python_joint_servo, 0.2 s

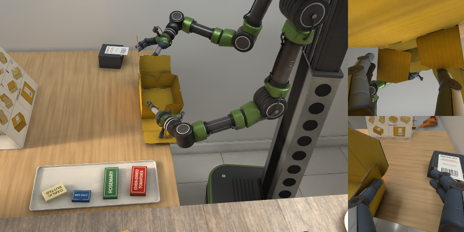R joints 19 7 92 65 -89 28, 632 -219 132, 80 33 -50, 40 -92 4, 102, tips 0 -60 146, 12 59 146, -12 59 147. L joints 15 -1 78 93 -64 139, 500 101 55, 6 -94 -35, 95 -5 32, 126, tips 0 75 146, 12 -73 146, -12 -74 147. Torso joints 721. Base. Camera 462 1388 1096, 0 -77 -64, -100 -4 5
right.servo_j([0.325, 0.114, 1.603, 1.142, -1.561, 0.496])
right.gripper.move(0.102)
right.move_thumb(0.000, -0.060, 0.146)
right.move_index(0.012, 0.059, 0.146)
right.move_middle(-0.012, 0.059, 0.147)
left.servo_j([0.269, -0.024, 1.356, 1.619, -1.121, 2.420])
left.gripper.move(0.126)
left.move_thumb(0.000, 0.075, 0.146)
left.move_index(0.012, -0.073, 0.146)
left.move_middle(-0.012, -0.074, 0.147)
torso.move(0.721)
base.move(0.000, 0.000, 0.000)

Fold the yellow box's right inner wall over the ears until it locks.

right.servo_j([0.230, 0.131, 1.661, 1.095, -1.585, 0.779])
right.gripper.move(0.097)
right.move_thumb(0.000, -0.055, 0.146)
right.move_index(0.012, 0.056, 0.147)
right.move_middle(-0.012, 0.055, 0.147)
left.servo_j([0.266, -0.018, 1.337, 1.584, -1.113, 2.464])
left.gripper.move(0.117)
left.move_thumb(0.000, 0.065, 0.149)
left.move_index(0.012, -0.074, 0.146)
left.move_middle(-0.012, -0.073, 0.147)
